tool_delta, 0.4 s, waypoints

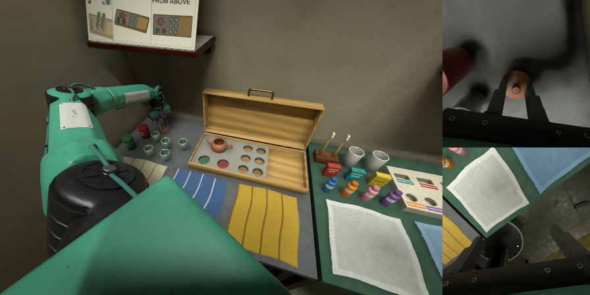R 534 323 52, 0 100 0, 73 0 -68, 110. L -325 601 747, 0 100 -1, 72 1 69, 30. Base. Head 43 46. Camera 629, 0 72 70, 100 0 0

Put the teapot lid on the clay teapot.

R500500500 L501501500500500500494 B500500500
